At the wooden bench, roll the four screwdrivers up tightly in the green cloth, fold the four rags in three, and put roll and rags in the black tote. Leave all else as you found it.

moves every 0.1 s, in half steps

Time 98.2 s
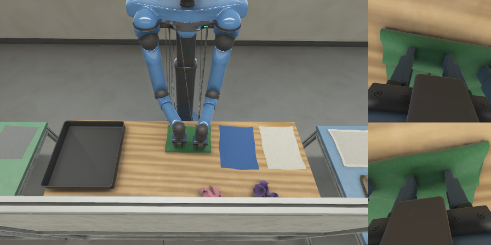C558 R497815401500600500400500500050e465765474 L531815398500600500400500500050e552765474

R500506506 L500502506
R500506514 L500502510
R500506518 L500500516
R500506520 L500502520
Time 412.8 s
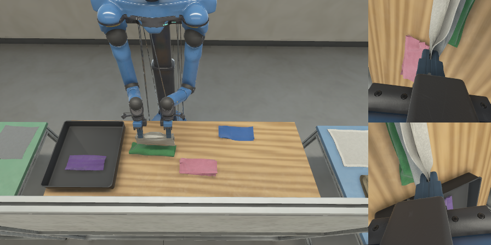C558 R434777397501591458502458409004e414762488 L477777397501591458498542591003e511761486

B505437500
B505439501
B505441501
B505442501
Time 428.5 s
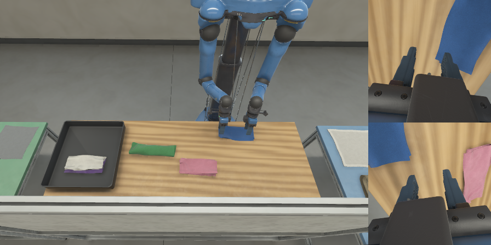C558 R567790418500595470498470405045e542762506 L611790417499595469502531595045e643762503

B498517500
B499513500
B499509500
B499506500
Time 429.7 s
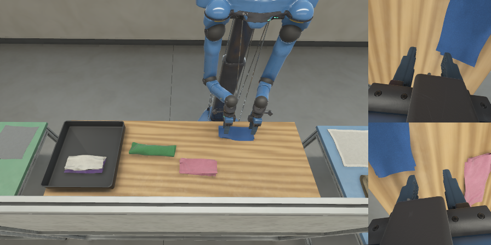C558 R574791419500596471498471404045e549762507 L618791418499595470502530595045e650762504

R512548508516498500500 L510548510518498500500
R516566512524498500508 L514566512524498500508
R516570512528498500500 L516570510528498500500
R514564510526500500500 L514564510528498500500
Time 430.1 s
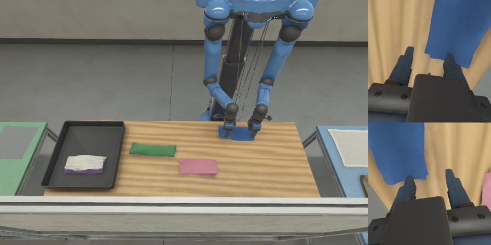C558 R577804421500599487500487401053e551762502 L620804420500599487501513599053e649761501

R508554508522500500500 L508554506522498500500
R504548506516500500500 L504548506516500500500
R502540504512500500500 L502540504512500500500
R502532504510500500500 L502532504510500500500
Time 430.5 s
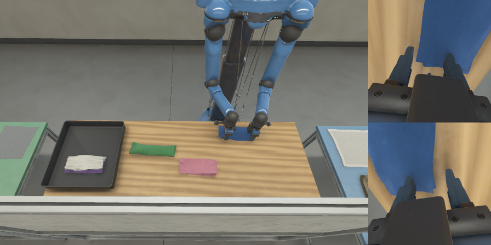C558 R578815422500600501500501400053e552761497 L622815421500600501500499600053e648761496

R500526502 L502524502
R500520500 L500518500
R500510500 L500512500
R500504502
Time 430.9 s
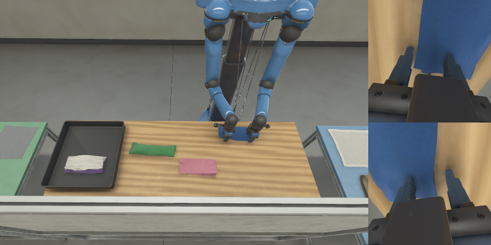C558 R578820422500600503500503400053e553761496 L622820421500600503500497600053e648760495

hold
hold
L500500500
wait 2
R500504500 L500502500
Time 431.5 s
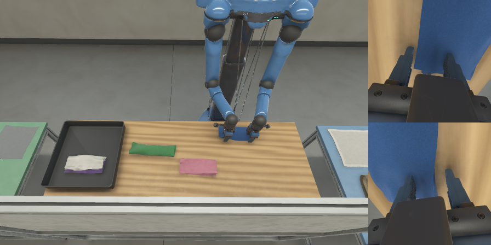C558 R578820422500600503500503400053e553761496 L622820421500600503500497600053e648760495

R500508500 L500504500
R500508500
R500506500 L500500500
R500508500 L500502500
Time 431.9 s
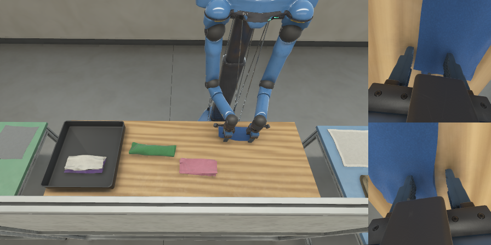C558 R578821422500600503500503400053e553760496 L622821421500600503500497600053e648760495

R500506500500500500496 L500502500500500500496
R500506502 L500502502
R500506504500500500492 L500502504502500500492
R500506506500500500495 L500502504
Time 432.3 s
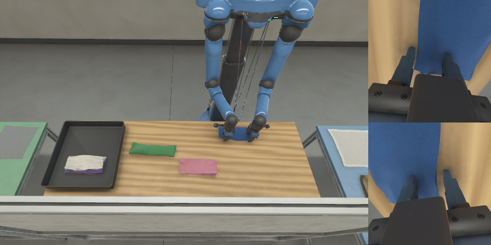C558 R578821423499600504500504400045e553760496 L622821422500600504500496600045e648760495

R500506506500500500494 L500502504502500500493
R500504506 L500502506
R500506506502500498495 L500502504500500500496
L500502504
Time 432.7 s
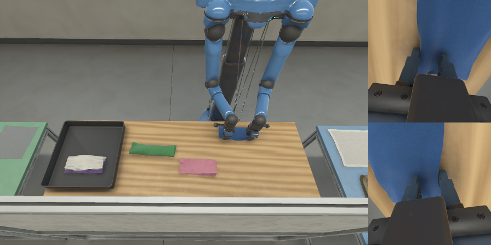C558 R578821424500600505500505400034e553761497 L622821423500600504500496600034e648760496

R498506506500500500495 L500504504502500500495
R498506508 L500504506
R500508508502500500496 L500504506502500500495
R500506508 L500502506
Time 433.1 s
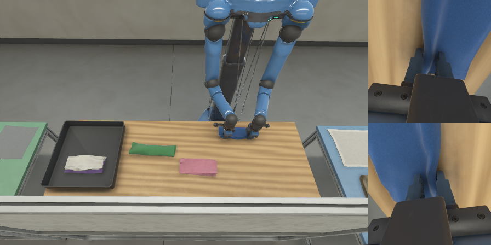C558 R578821425500600505500505400025e552761497 L622821424500600505500495600024e648761496

R498506506502500500495 L500504506502500500495
R498506508 L500504506
R498508508502500500495 L500504506502500500495
R498506508 L500504506
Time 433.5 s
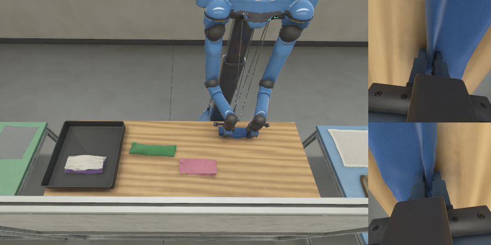C558 R578821426500600506500506400015e552761498 L622821425500600506500494600015e648761496

R498506506502500500494 L500504506502500500494
R500506508 L500504508
R500508508500500500496 L500506508500500500497
R498508510 L500504508
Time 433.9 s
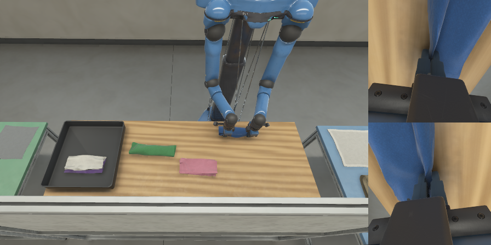C558 R578821427500600506500506400010e552761498 L622821426500600507500493600005e649761497

R498508510 L502504508500500500497
R498506508
R498506506502500502496
hold
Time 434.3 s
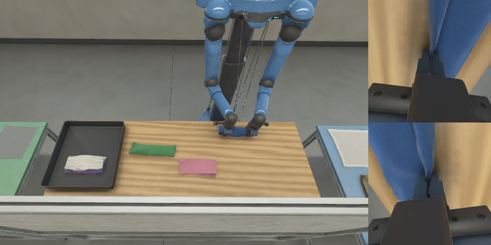C558 R578821428500600506500506400008e552761499 L622821427500600506500494600004e649761498

hold
hold
R498504504500500500497 L502502504
R498500506 L500500504
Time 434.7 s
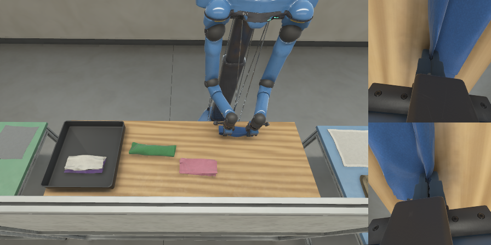C558 R578821428500600506500506400007e552761499 L622821427500600507500493600004e649761498

R498492508498500500497 L500490506498500498500
R498482510496500500500 L502480508494500498500
R498476510494500500500 L502474508494500500500
R498470508492500500500 L502470508494500500500
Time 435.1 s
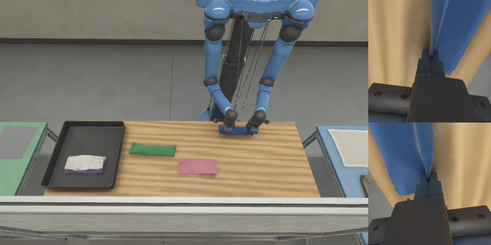C558 R578817430500600503500503400004e551762503 L621816429500600503500497600004e650762501

R498466506492500500497 L502466504490500500500
R498464504488500500500 L502464504488500498500
R498458502484500502500 L502458504484500498500
R498452504480500502500 L502452502480498500500
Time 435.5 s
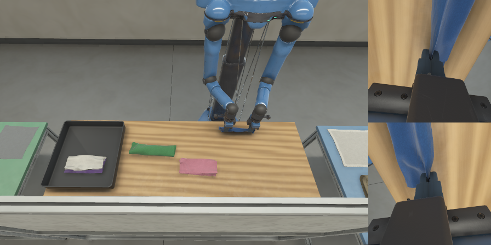C558 R578808430500600492500492400004e549762508 L622808429500600492500508600004e651762506

R498446504478500500500 L502448502478498500500
R498444502478500500500 L502446502478500498500
R496444500478500502500 L500444500478500498500
R494444496478500502500 L498444498478500500500
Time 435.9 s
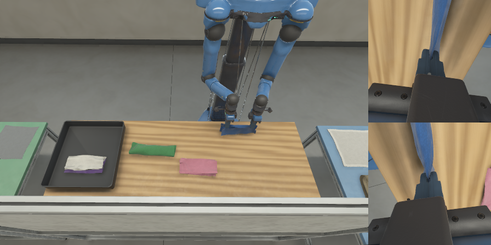C558 R578796431500597476500476403004e547763514 L621796430500597476500524597004e654763512

R490442490478500500500 L492442492478500500500
R486440486478500500500 L488440488476500498500
R482438482476500500500 L484438484476500498500
R480440482478502500500 L484440484478500500500
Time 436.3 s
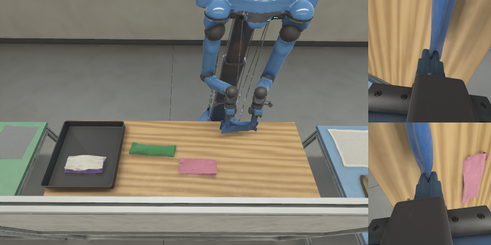C558 R575783427501591460500460409004e545762517 L618783427500592460500540592004e654763514

R484454484484502502500 L486454486484500500500
R488472488490500502500 L492470490488500500500
R494486494494500500500 L498486494
L500496498
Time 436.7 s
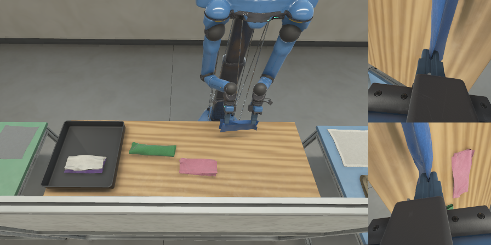C558 R573777426501589454500454411004e545762518 L617777425500589454500546589004e654763513

hold
hold
hold
hold
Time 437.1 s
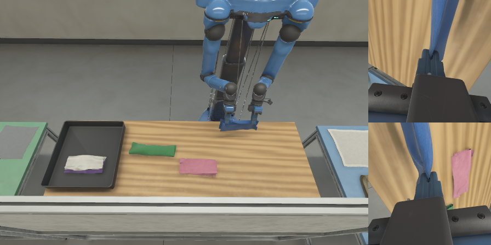C558 R573777426501589454500454411004e545762518 L616777425500589454500546589004e654763513

hold
hold
hold
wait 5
B500498500
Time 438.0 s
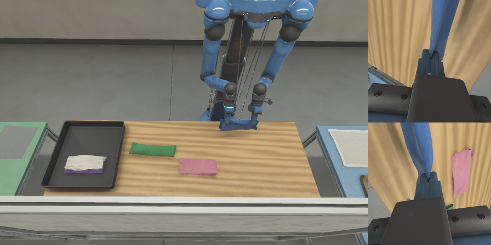C558 R573777426501589454500454411004e545762518 L616777425500589454500546589004e654763513

B500494500
B500491500
B500487500
B501484500
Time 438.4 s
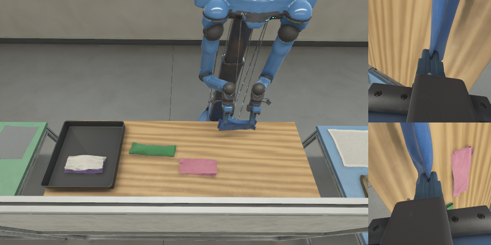C558 R570777426500589454500454411004e542762518 L613777425500589454500546589004e650763513

B501480500
B501477500
B500474500
B501471500
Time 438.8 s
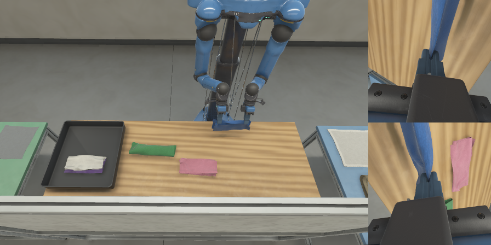C558 R560777425500589454500454411004e532762517 L603777425500589454500546589004e640763512

B501468500
B501465500
B501462500
B501459500
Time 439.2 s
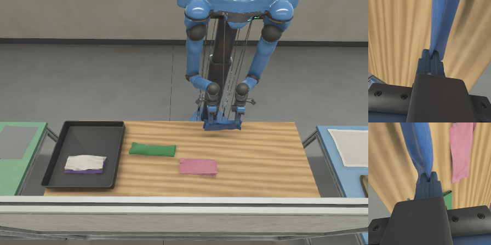C558 R545777425500589454500454411004e516762517 L588777425500589454500546589004e625763512

B501457500
B501454500
B501452500
B501449500
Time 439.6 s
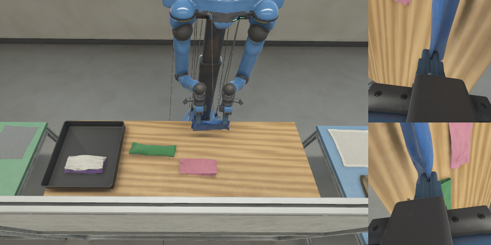C558 R525777424500589454500454411004e496762517 L568777424500589454500546589004e605763511

B501448500
B502446500
B502444500
B501442500
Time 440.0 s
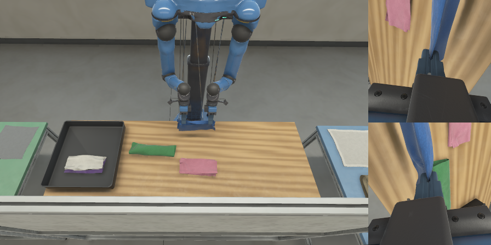C558 R501777424501589454500454411004e472762516 L544777424500589454500546589004e581763511

B501441500
B502440500
B502438500
B501438500
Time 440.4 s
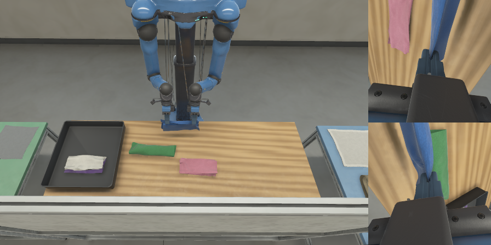C558 R474777423501589454500454411004e446762515 L517777423500589454500546589004e554763510

B501438500
B502437500
B502436500
B502437500
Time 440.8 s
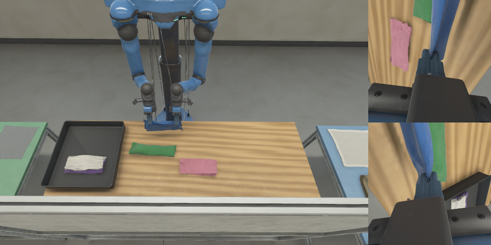C558 R449777423501589454500454411004e418762515 L493777423500589454500546589004e526763510

B501437500
B502437500
B502437500
B502439500
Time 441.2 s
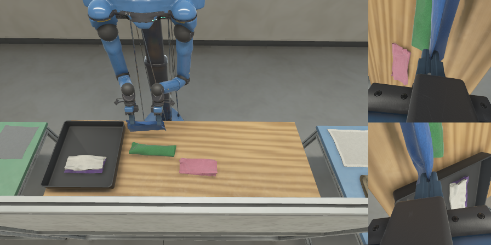C558 R418777422501589454500454411004e390762514 L461777422500589454500546589004e498763509

B501440500
B501441500
B501441500
B502444500
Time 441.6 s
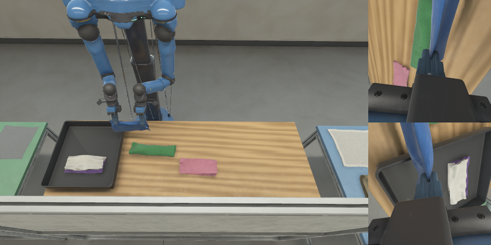C558 R392777421501589454500454411004e363762514 L435777421500589454500546589004e472763508

B502445500
B501447500
B501449500
B501451500
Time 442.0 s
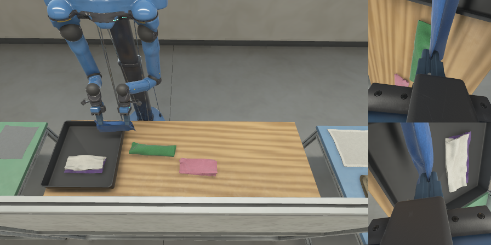C558 R368777421501589454500454411004e340762513 L411777421500589454500546589004e448763508

B501454500
B501456500
B501459500
B501461500
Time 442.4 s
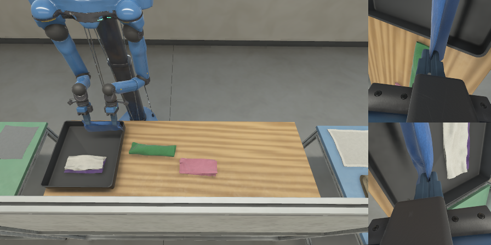C558 R348777420501589454500454411004e320762513 L391777420500589454500546589004e429763507

B501464500
B501467500
B501470500
B501473500
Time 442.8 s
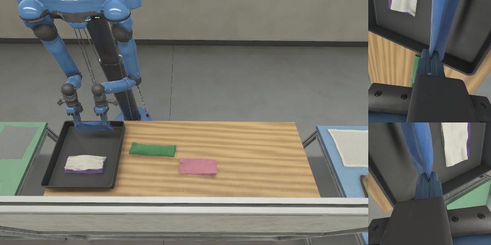C558 R333777420501589454500454411004e305762512 L376777420500589454500546589004e414763507

B501477500
B501480500
B500483500
B500487500
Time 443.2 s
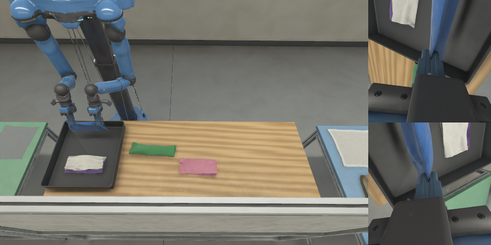C558 R324777420501589454500454411004e296762512 L367777419500589454500546589004e405763507

B500491500
B500494500
hold
hold
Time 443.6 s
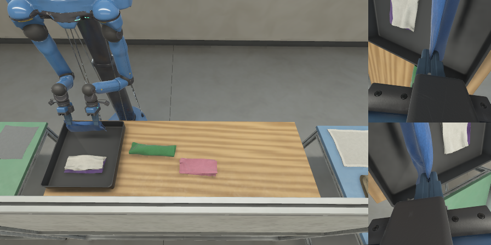C558 R321777420501589454500454411004e293762512 L364777420500589454500546589004e402763507

hold
hold
hold
hold
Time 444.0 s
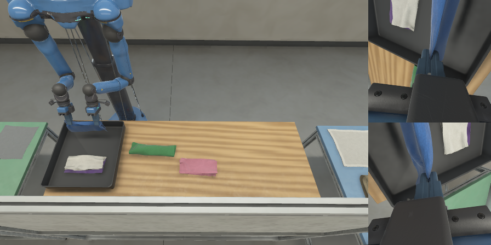C558 R322777420501589454500454411004e293762512 L365777420500589454500546589004e402763507

R500510504502500500500 L500508504502500500500
R500522506506500500500 L500522506506500500500
R500540510512500500500 L502540510512500500500
R502554512518500500500 L502554512518500500500
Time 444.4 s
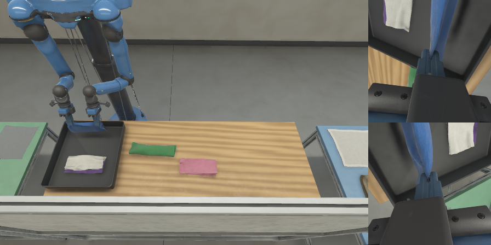C558 R321782421501591458500458409004e293762512 L364782421500591458500542591004e402763507

R502556510520500502500 L502556510520500500500
R500552504520500502500 L502554506518500498500
R500548500518500500500 L502548502518500498500
R500544498518500500500 L500542496518500500500
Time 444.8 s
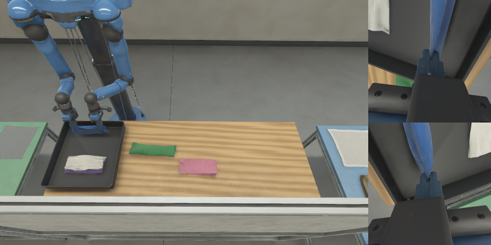C558 R322794422500596472500472404004e294763510 L365794422500596472500528596004e401762506

R498540492516500500500 L500538490516500500500
R500534484514500500500 L500536486514500500500
R500530482514500500500 L500532482514500500500
R500528480512500500500 L502528480512500500500
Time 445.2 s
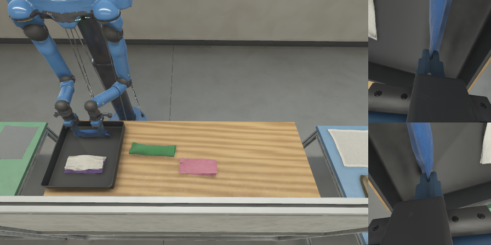C558 R322802419500599483500483401004e297762503 L365802419500599483500517599004e398762500

R498526478510500500500 L502524476510500500500
R498524476510500500500 L500524476508500500500
R500522474508500500500 L500522476508500500500
R500520474508500502500 L502520474508500500500
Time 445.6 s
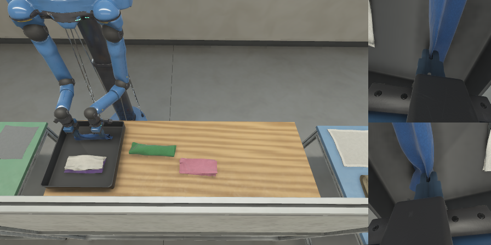C558 R322808414501600490500490400004e299762495 L365807414500599490500510599004e396761493

R500518474508500502500 L500518472508500500500
R498516472508500500500 L500518472508500500500
R498514474506500500500 L502514474508500500500
R500512474506500500500 L500510474506500498500
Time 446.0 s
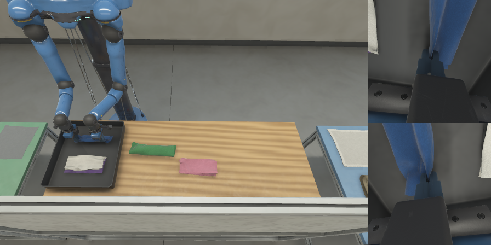C558 R322811408500600496500496400004e301760487 L365811408499600496500504600004e394759485

R500510476506500500500 L500510476504500498500
R500508476504500500500 L502510476504500500500
R500508476504500500500 L502508476506500500500
R500506478504500500500 L502506478
